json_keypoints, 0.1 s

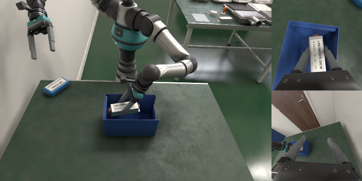R 563 93 328, 41 75 -52, 60 -65 -46, 80. L 400 353 89, 39 -31 -86, -54 -84 6, 48. Camera 793 753 737, -56 -46 -69, -68 73 7
{"right": {"points": [514.2, 3.3, 391.1, 533.6, 125.6, 351.5, 593.2, 60.3, 305.1]}, "left": {"points": [352.5, 390.6, 193.1, 381.5, 324.6, 91.4, 417.8, 381.6, 87.3]}}

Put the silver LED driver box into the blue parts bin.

{"right": {"points": [514.0, 3.1, 391.2, 533.3, 125.4, 351.6, 593.0, 60.2, 305.3]}, "left": {"points": [351.8, 386.9, 165.1, 383.4, 325.3, 63.0, 414.4, 374.0, 59.6]}}
